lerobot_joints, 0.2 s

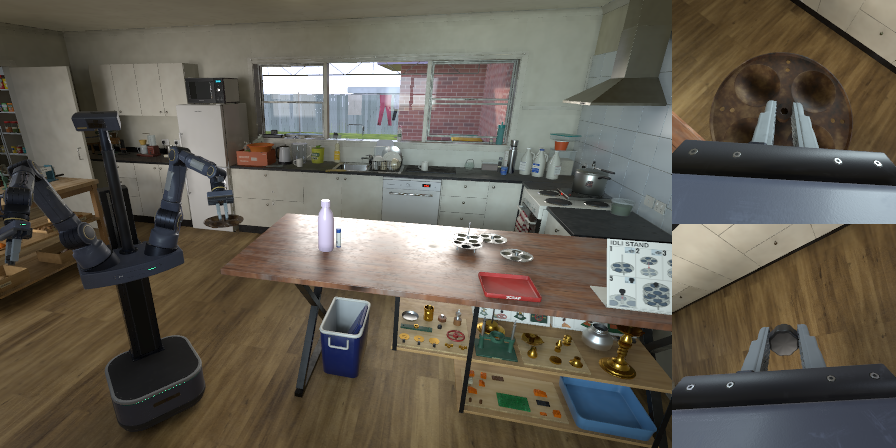R joints 34 1 27 93 -37 50 -112, 497 -403 360, 55 -26 -80, -79 -46 -40, 30. L joints -32 6 -47 90 13 46 137, 536 322 366, 65 -20 -73, -29 -96 0, 17. Torso joints 594. Base. Camera 2057 -240 894, -74 58 -34, 62 79 0
{"right_j1.pos": 34.0, "right_j2.pos": 1.1, "right_j3.pos": 27.5, "right_j4.pos": 93.2, "right_j5.pos": -36.7, "right_j6.pos": 49.6, "right_j7.pos": -111.7, "right_grip.pos": 27, "left_j1.pos": -31.9, "left_j2.pos": 6.1, "left_j3.pos": -46.7, "left_j4.pos": 89.8, "left_j5.pos": 12.9, "left_j6.pos": 46.0, "left_j7.pos": 137.0, "left_grip.pos": 16, "t1.pos": 593.7, "forward.pos": 0.0, "left.pos": 0.0, "turn_left.pos": 0.0}

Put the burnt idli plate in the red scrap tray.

{"right_j1.pos": 33.9, "right_j2.pos": 1.1, "right_j3.pos": 27.5, "right_j4.pos": 93.2, "right_j5.pos": -36.8, "right_j6.pos": 49.7, "right_j7.pos": -111.6, "right_grip.pos": 0, "left_j1.pos": -31.9, "left_j2.pos": 6.1, "left_j3.pos": -46.7, "left_j4.pos": 89.7, "left_j5.pos": 13.0, "left_j6.pos": 46.0, "left_j7.pos": 136.9, "left_grip.pos": 0, "t1.pos": 593.8, "forward.pos": 12.5, "left.pos": 1.0, "turn_left.pos": 0.5}
